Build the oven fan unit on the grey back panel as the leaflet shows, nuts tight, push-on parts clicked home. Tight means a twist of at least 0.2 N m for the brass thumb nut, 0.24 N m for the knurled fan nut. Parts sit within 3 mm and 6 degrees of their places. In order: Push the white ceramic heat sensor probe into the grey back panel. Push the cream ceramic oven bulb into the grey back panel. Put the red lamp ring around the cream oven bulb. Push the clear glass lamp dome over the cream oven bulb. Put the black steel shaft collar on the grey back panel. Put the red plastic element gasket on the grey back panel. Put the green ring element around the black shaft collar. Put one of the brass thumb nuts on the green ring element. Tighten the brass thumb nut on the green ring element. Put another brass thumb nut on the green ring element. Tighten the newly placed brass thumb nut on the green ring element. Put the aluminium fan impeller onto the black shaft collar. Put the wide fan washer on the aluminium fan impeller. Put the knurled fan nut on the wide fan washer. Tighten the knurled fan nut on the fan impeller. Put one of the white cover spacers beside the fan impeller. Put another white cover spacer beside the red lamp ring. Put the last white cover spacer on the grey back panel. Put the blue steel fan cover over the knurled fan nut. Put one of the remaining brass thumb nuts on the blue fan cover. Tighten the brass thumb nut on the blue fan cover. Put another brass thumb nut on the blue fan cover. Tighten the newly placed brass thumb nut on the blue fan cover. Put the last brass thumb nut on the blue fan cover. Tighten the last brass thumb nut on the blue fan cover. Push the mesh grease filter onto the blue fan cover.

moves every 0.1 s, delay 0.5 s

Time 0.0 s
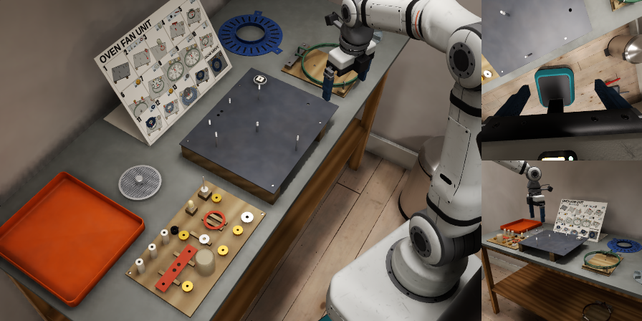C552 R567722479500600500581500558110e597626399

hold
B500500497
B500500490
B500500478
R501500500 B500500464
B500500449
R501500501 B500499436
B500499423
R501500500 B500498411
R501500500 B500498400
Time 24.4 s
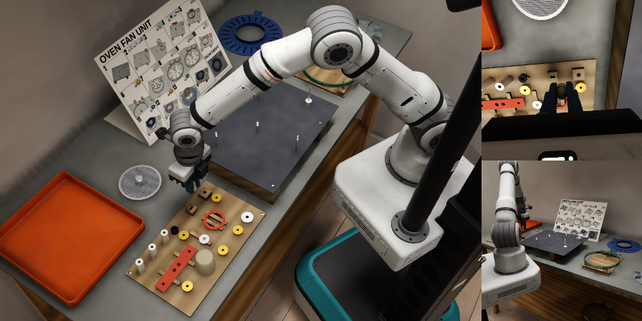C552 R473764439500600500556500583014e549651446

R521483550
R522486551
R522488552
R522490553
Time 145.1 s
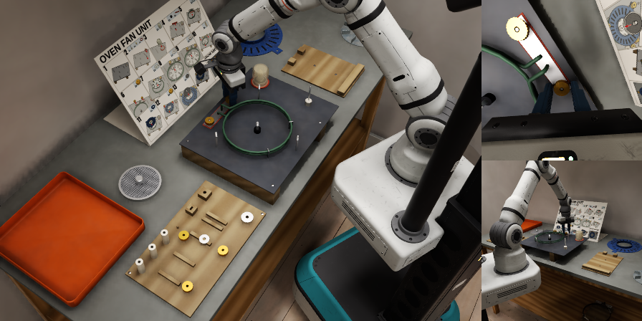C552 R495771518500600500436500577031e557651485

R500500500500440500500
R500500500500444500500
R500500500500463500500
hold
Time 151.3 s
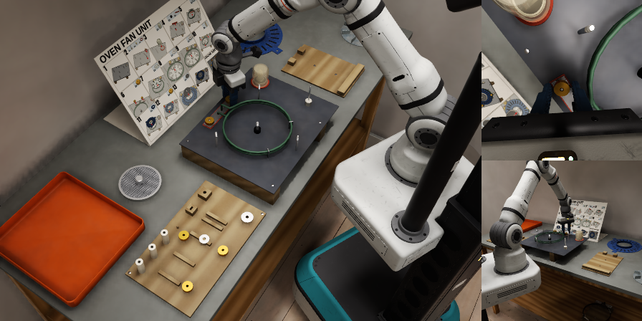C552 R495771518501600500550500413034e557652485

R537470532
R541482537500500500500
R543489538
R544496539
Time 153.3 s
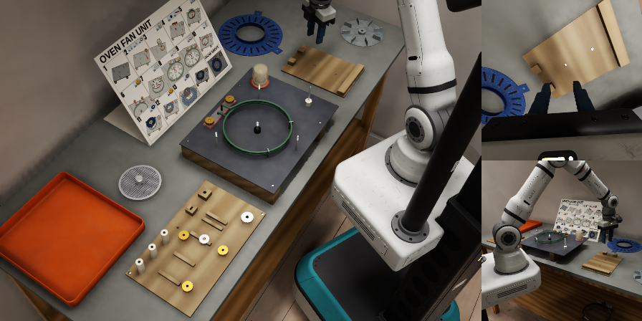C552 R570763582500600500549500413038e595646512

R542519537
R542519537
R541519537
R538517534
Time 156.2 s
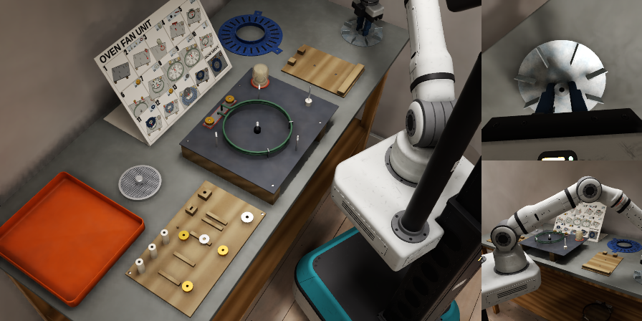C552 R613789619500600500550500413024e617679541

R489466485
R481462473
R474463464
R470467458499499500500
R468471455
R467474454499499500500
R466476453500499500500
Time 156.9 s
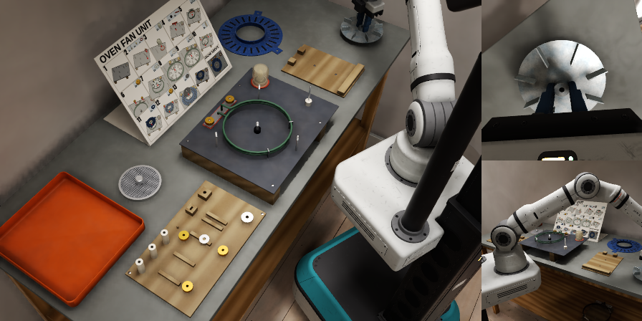C552 R611780616500600500549500413024e614668535

R466479452
R466480451500499500500
R466482451499498500500
R465483452
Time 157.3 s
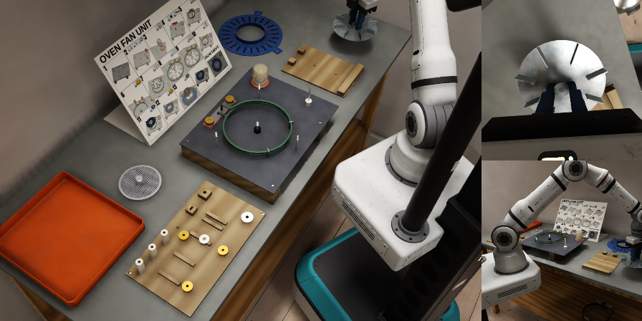C552 R597766597500600500550500414024e608653522

R464485452
R464486451500499501500
R464487450
R465488450499499500500
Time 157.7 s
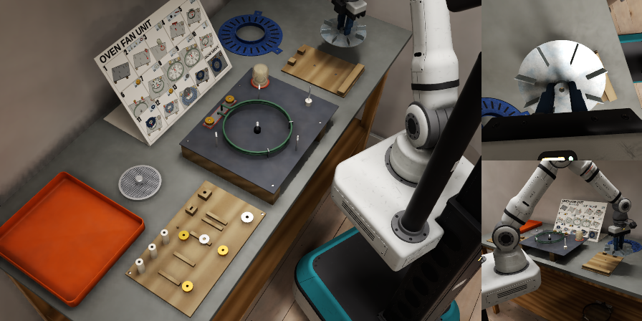C552 R584759581501600501551500414024e603642507

R464489450499499500500
R464491451
R464492450499499501500
R463494450499499500500
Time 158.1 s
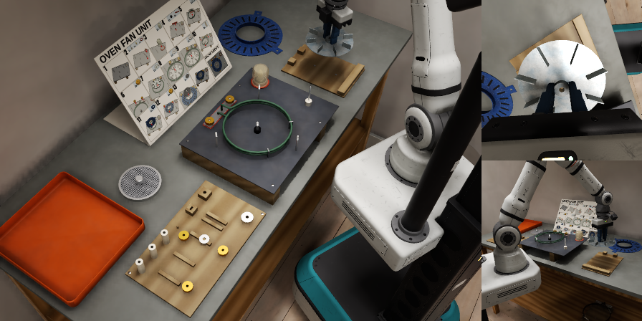C552 R568752559500600501553501415024e599634494

R463495450499498500500
R463497449
R463499449
R463502450500499501500
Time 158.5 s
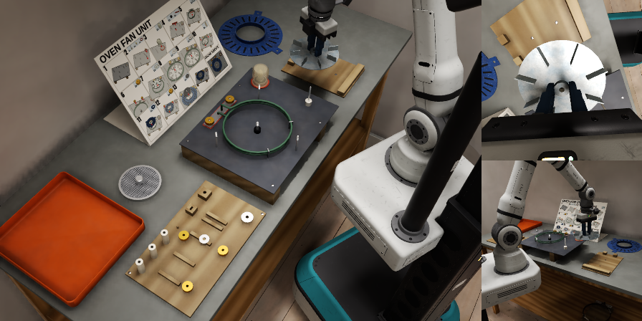C552 R555749542500600501554500416024e596630482

R463505450
R464509450
R464513452499499500500
R468518457
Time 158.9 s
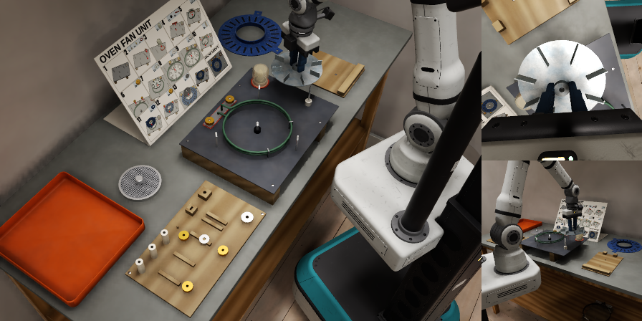C552 R540747522501600500555500417024e593629474

R473522464499499500500
R481521474
R487517484
R493510493
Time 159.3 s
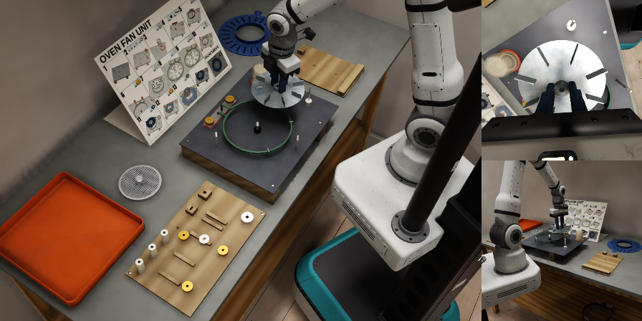C552 R526750503500600501556501417024e586630469

hold
hold
hold
R500503500
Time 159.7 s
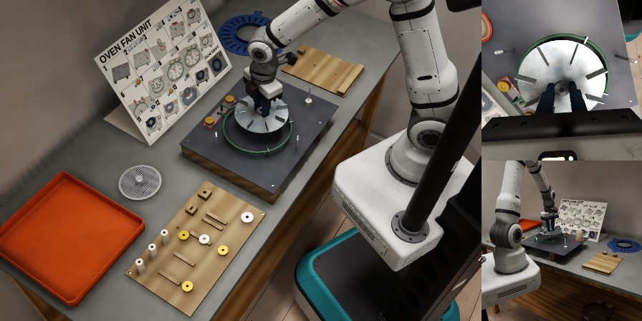C552 R515759489501600500557500418024e577634467

R500507500
R500508500
R500507500
R501506500
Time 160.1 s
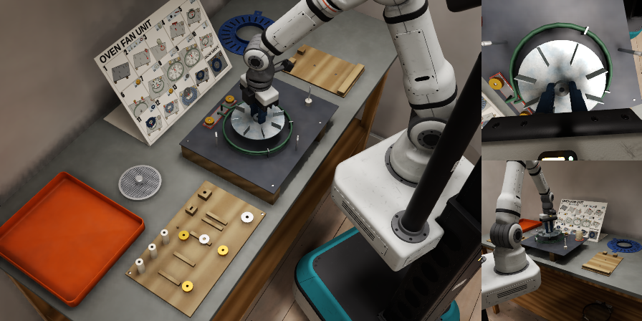C552 R515760489500600500557500418024e576634467

R501506500
R500507500
R500508500
R500509499
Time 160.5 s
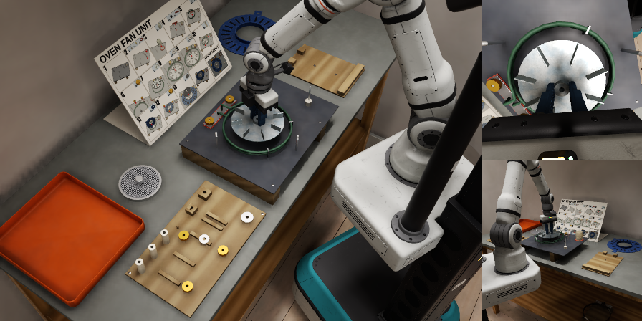C552 R515763489500600500557500418024e574635468

R500509500
R500507500
R500505500
hold
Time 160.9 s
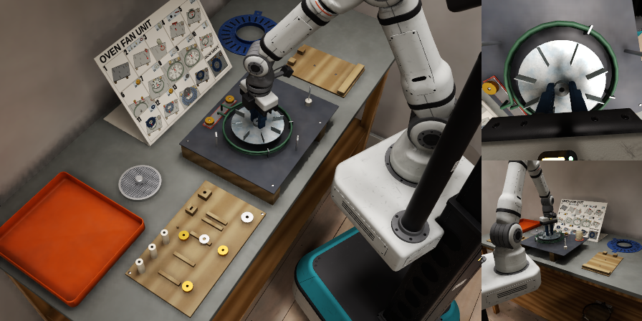C552 R515766489500600500557500418024e572636469

hold
hold
R500500500500500500512
hold
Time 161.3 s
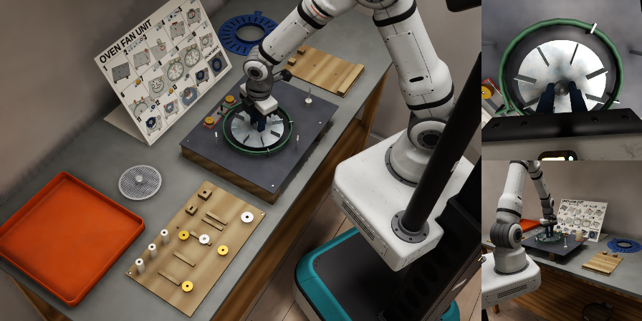C552 R515769489500600500557500418024e570638470

hold
hold
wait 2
R501489500
R500478498
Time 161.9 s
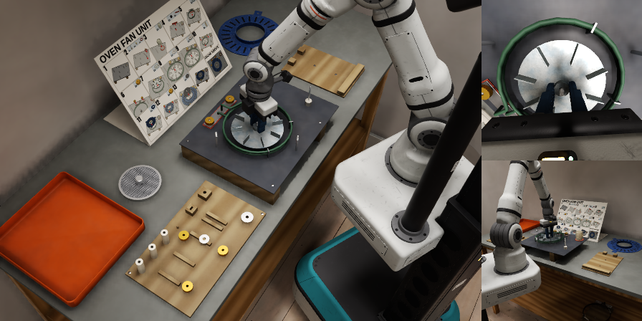C552 R515769489500600500557500418031e570638470

R496473488500498500503
R491476477500496500500
R487483471500490500500
R487489470500484500500
R487495470500480500500
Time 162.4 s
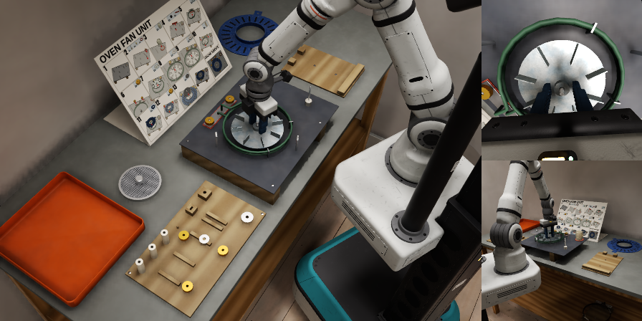C552 R515767489500600500557500418036e572636469

R487498470500479500500
R487499469500478500500
R487500469500478500500
R487502469499479500500
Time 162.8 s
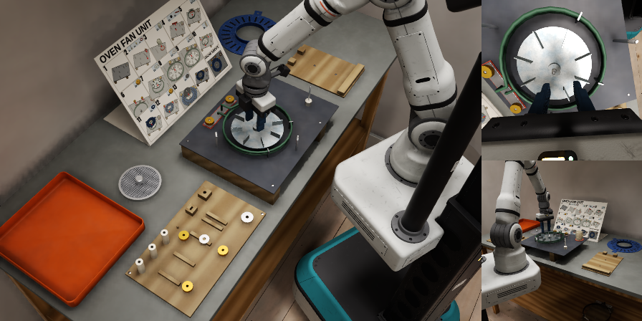C552 R511758480500600500565500424039e575634463

R487503470499479500500
R487504470499479500500
R488504470500479500500
R488505470500479500500
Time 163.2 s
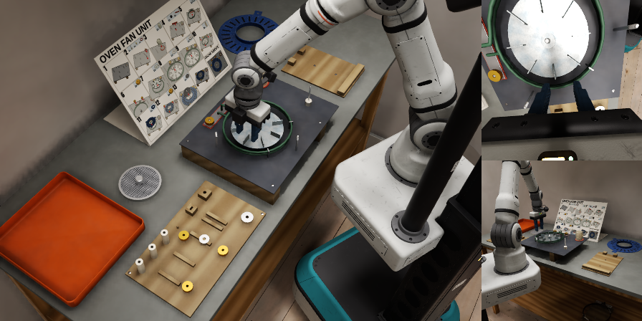C552 R505757468500600501584500446039e572635458

R487505470500479501500
R487506470499479501500
R487507470499479500500
R487508471500479500500
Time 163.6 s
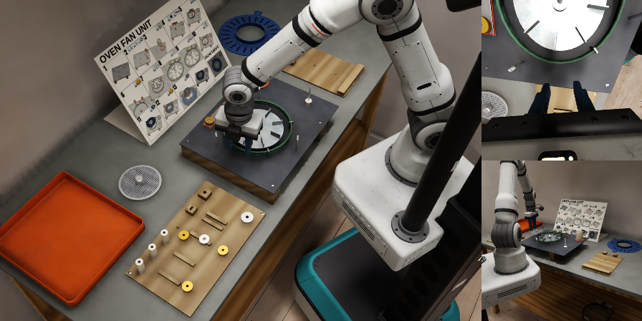C552 R500759456500600500596500473039e568637453

R488509470500479500500
R488510470500479500500
R488510471499479500500
R488511472500479500500
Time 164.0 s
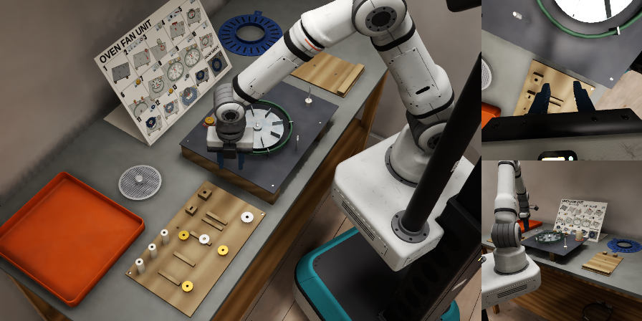C552 R495761444500600500600500502039e563640448

R488511472500479500500
R488513472500479500500
R489515472499479500500
R489516474499479500500
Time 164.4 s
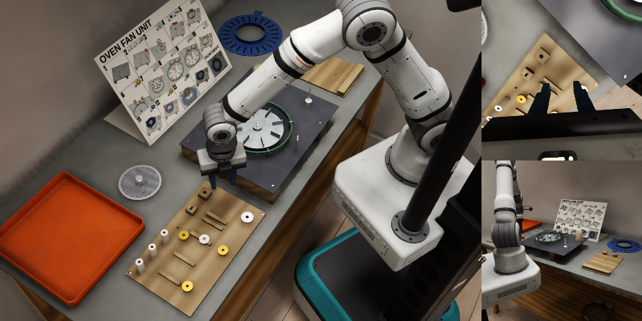C552 R489765432500600500595500531039e557645442

R489517475500479500500
R490518478500481501500
R492518481500483501500
R495515486499488500500
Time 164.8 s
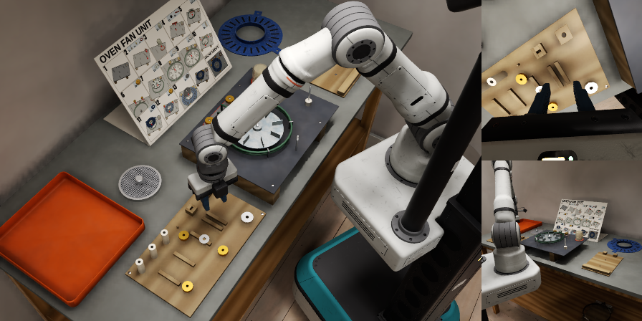C552 R484770421500600501582499557039e552650436

R496513490499493500500
R498508495500497500500
R499503498
hold
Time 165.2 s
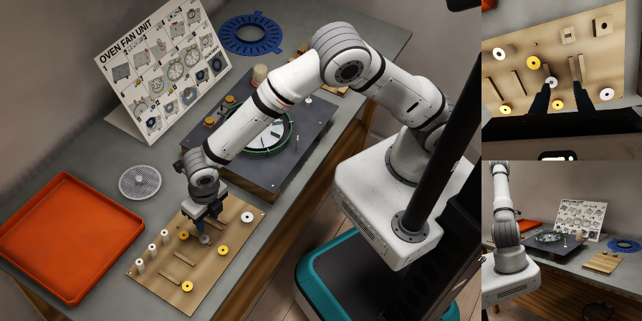C552 R480778411500600500561500579039e547657431

hold
R500504500
R500509500
R500512500
